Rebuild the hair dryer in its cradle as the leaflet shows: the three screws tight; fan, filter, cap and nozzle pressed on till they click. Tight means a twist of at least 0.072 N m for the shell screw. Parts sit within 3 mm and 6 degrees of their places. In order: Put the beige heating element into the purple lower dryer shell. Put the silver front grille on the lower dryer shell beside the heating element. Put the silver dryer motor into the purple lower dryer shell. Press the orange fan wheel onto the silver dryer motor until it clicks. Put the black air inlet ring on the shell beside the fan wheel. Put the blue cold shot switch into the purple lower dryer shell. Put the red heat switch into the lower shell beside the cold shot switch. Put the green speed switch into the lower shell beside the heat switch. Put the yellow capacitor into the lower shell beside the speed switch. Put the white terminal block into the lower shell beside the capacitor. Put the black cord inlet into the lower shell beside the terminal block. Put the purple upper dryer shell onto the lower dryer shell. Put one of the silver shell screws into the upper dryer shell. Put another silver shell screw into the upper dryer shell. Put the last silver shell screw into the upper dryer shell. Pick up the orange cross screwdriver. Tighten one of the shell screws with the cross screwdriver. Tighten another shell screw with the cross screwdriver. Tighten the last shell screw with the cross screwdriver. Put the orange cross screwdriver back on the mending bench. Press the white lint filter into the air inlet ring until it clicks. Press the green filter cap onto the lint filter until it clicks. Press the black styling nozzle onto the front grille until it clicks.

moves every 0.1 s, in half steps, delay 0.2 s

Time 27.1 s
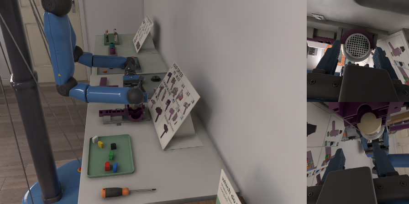C530 R485667566501555583400505498057e405633529 L474678593513557419599500516067e388631632

R514488576456448453500 L477474575521476494500
R516494580457442448500 L474492594525470493500
R518500581458440447500 L471504603527468492500
R520504580458438446500 L471506608529466491500
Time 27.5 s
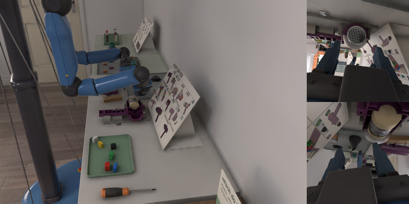C530 R488665582497579561416531456057e413633530 L469672608527567431595493531067e375633631

R521508578460436445500 L471506608531466490500
R521512578464432445500 L471506608531466490500
R524516579464430445500 L470506606529468493500
R524520579466430445500 L470504601528468494500
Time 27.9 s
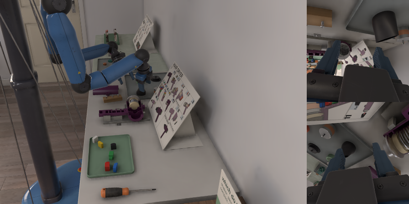C530 R492667600510593536465537414057e421631537 L463673632547577456583478551067e362632626

R524526579468432446500 L475502587523474493500
R523536577471434447500 L481502563518480495500
R521536565476444454500 L489502538512488498500
R513530546483458466500
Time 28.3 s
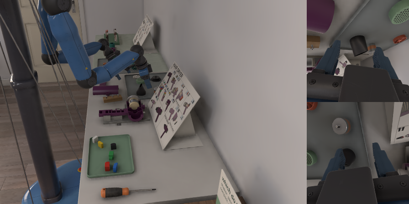C530 R497673618534591523526515405057e424630546 L457673651557580480571465561067e355631621

R508520527490474480500
R505508509496490491500
R502502499
L500500500
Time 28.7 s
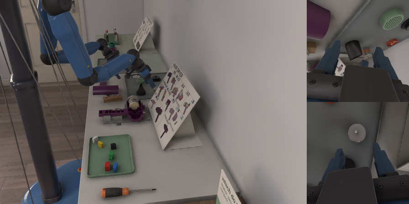C530 R500677625544587523548499412057e424629549 L456674653557580483570463561067e355631620

hold
hold
hold
hold
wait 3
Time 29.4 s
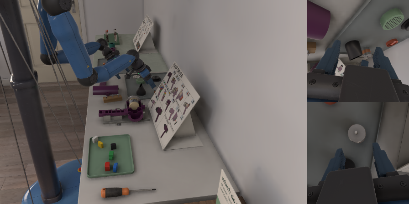C530 R499677625544586524547500412057e424629548 L456674653557580483570463561067e355631620

hold
hold
hold
hold
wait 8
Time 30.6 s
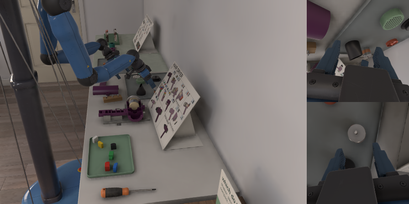C530 R499677625544586524547500412057e424629548 L456674653557580483570463561067e355631620

hold
R512518504
R523536508
R525546510
R524546512
R519538510
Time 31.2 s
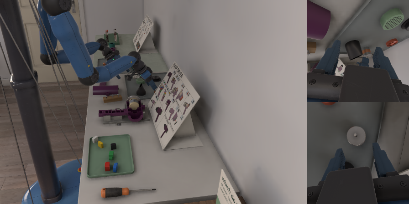C530 R503682626544586524547500412057e426628551 L456674653557580483570463561067e355631620

R514528508
R510522505
R508516505
R505510502
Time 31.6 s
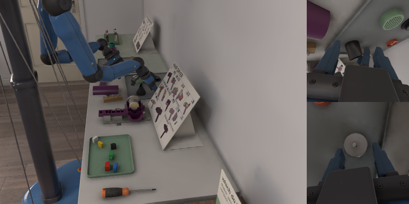C530 R507691628544587523547500412057e430626554 L457674653557580483570463561067e355631620

hold
hold
hold
R498498501500500500460
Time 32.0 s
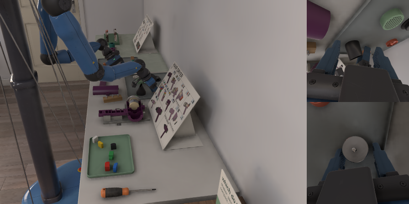C530 R508692629544586524547500412057e431626555 L456674653557580483570463561067e355631620

R498498501500500500460
R500500500500500500460
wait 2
R500498500500500500460
R499494498500500500490
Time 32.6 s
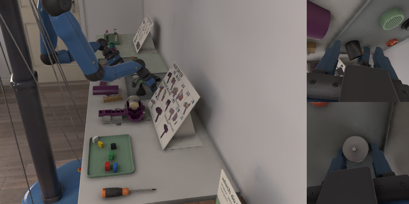C530 R508692629544586524547500412043e431626555 L456674653557580483570463561067e355631620

R499476498501502502490
R498452494505506502490
R489436472519520510500
R479434444534538521500
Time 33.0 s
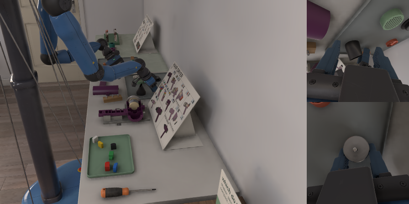C530 R508689628544587524546501411042e430627554 L457674653557580483570463561067e355631620

R470442422543554533500
R463454409547562544500
R459468404545564556500
R456476403543562563500
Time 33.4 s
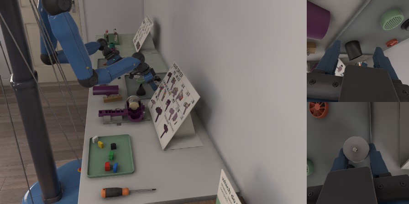C530 R502676615536587534513531406042e421631540 L456674653557580483570463561067e355631620

R457482405542556565500
R458484407543552567500
R457482405545548566500
R456482403544544565500
